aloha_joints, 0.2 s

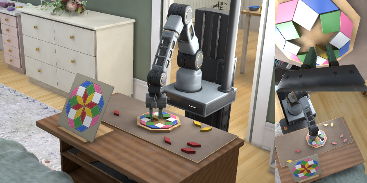R joints -12 25 122 2 32 -35, 432 95 41, 1 0 -100, 70 -71 1, 31. Torso joints 440. Camera 1816 1235 861, -69 -63 -36, -68 74 1
[-0.205, 0.438, 2.134, 0.033, 0.555, -0.605, 0.33, 0.440]

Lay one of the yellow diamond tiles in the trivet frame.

[-0.201, 0.438, 2.135, 0.033, 0.554, -0.608, 0.41, 0.440]
